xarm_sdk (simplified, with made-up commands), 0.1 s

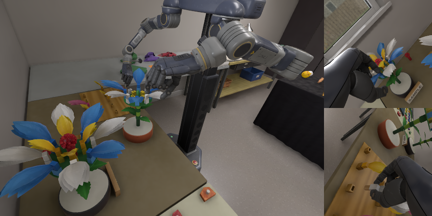R 372 -254 107, 31 -4 -95, 10 99 -1, 3, tips 15 33 124, 16 57 125, 6 44 67, -9 39 59, -21 39 53. L 522 378 405, 31 -15 -94, -84 41 -35, 19, tips 15 -23 125, 15 -71 126, 7 -44 75, -10 -40 66, -21 -39 59. Base. Camera 737 711 625, -48 -67 -57, -84 53 9
right.set_servo_cartesian([372.3, -253.8, 107.4, -179.5, 18.0, 174.3])
right.set_gripper_position(27)
right.move_thumb(14.9, 32.9, 124.0)
right.move_index(15.9, 57.5, 125.1)
right.move_middle(6.4, 44.4, 66.9)
right.move_ring(-9.4, 39.5, 58.8)
right.move_little(-21.0, 39.3, 53.2)
left.set_servo_cartesian([522.1, 377.8, 405.4, -159.7, 0.0, -115.8])
left.set_gripper_position(170)
left.move_thumb(15.4, -23.0, 124.8)
left.move_index(15.2, -70.6, 125.8)
left.move_middle(6.6, -43.8, 74.5)
left.move_ring(-9.7, -40.5, 65.8)
left.move_little(-21.1, -39.0, 59.2)
base.move(0.0, 0.0, 0.0)

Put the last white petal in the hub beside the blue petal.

right.set_servo_cartesian([391.4, -235.1, 145.0, -179.4, 18.5, 166.9])
right.set_gripper_position(0)
right.move_thumb(15.9, 40.2, 121.8)
right.move_index(16.8, 49.9, 122.3)
right.move_middle(6.4, 44.4, 63.9)
right.move_ring(-9.5, 40.6, 57.6)
right.move_little(-20.9, 40.4, 51.9)
left.set_servo_cartesian([522.7, 378.1, 405.2, -159.8, 0.0, -115.8])
left.set_gripper_position(165)
left.move_thumb(15.4, -23.1, 124.8)
left.move_index(15.2, -70.4, 125.8)
left.move_middle(6.6, -43.9, 74.6)
left.move_ring(-9.8, -40.5, 65.9)
left.move_little(-20.9, -39.0, 59.2)
